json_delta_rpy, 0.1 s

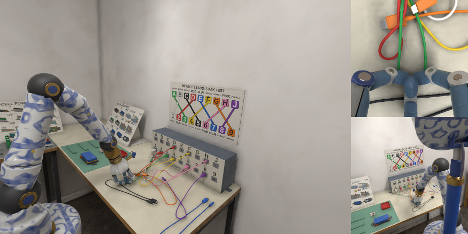R 464 52 4, 35 0 -94, -46 -87 -18, 1, tips 0 -9 135, 9 8 135, 5 -1 125. Base. Camera 30 -677 561, 70 67 -24, 70 -71 6

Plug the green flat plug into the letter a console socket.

{"arm": {"position": {"x": -2.0, "y": 0.2, "z": -0.1}, "grip": 0.00}}
